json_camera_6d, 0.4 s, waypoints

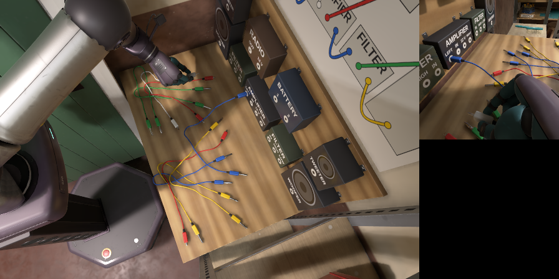R -69 -216 885, 56 -1 83, 41 87 -26, 2, tips 16 35 124, 16 59 125, 7 45 62, -10 43 56, -22 42 51. Base. Camera 892, 4 -30 -95
{"arm": {"position": [-0.069, -0.216, 0.885], "rotation": [0.722, -0.489, -0.490, 0.411, 0.872, -0.264], "gripper": 0.002, "thumb": [0.016, 0.035, 0.124], "index": [0.016, 0.059, 0.125], "middle": [0.007, 0.045, 0.062], "ring": [-0.010, 0.043, 0.056], "little": [-0.022, 0.042, 0.051]}, "base": [0.000, 0.000, 0.000]}

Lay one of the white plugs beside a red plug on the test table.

{"arm": {"position": [-0.066, -0.246, 0.895], "rotation": [0.566, -0.704, -0.429, 0.709, 0.681, -0.184], "gripper": 0.000, "thumb": [0.016, 0.043, 0.122], "index": [0.017, 0.051, 0.123], "middle": [0.007, 0.045, 0.062], "ring": [-0.011, 0.044, 0.055], "little": [-0.021, 0.041, 0.051]}, "base": [0.000, 0.000, 0.000]}
